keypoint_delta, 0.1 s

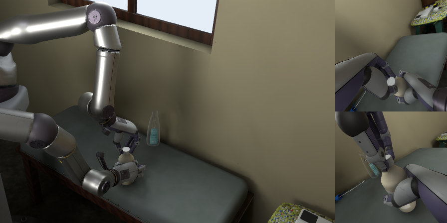R -107 933 1059, -21 54 82, 97 1 24, 50, tips 21 36 137, 26 90 141, 6 116 138, -18 116 134. L -95 829 1027, 0 100 0, -89 1 -46, 20, tips 15 -32 136, 24 -68 138, 5 -70 137, -13 -65 134. Camera 989, 4 53 85, 100 -7 0

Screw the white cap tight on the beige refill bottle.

R500500501515501503486500495t502530490i499486500r500500500 L500503500510500511488500485t506463484i498523490m500511496r500500500
